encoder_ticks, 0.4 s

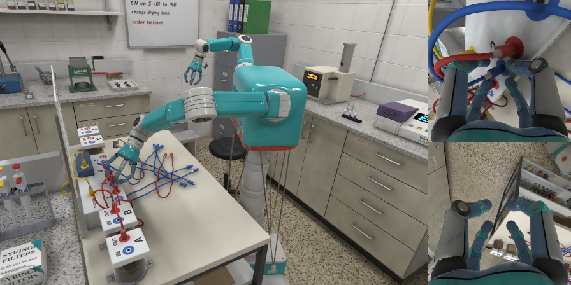R joints 74 120 -63 131 106 -73 -57, 330 -443 245, 29 0 -96, 1 100 0, 34, tips 0 -24 124, 24 0 123, 0 24 123, -24 0 123. L joints 93 49 -108 85 -121 71 -19, 615 350 90, 47 50 -73, 19 -86 -47, 32, tips 0 20 122, 26 0 124, 0 -25 124, -20 0 122. Torso joints 504. Base. Camera 366 1202 649, -10 -89 -44, -99 10 4
2890,3410,1335,3541,3252,1222,1395,34,0,-24,124,24,0,123,0,24,123,-24,0,123,3101,2607,815,3011,677,2855,1831,32,0,20,122,26,0,124,0,-25,124,-20,0,122,504,0,0,2048

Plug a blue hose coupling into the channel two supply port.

2890,3411,1334,3541,3253,1222,1394,34,0,-24,124,24,0,124,0,24,123,-24,0,124,3119,2614,820,3040,687,2877,1837,37,0,27,123,26,0,123,0,-22,122,-27,0,123,504,0,0,2048
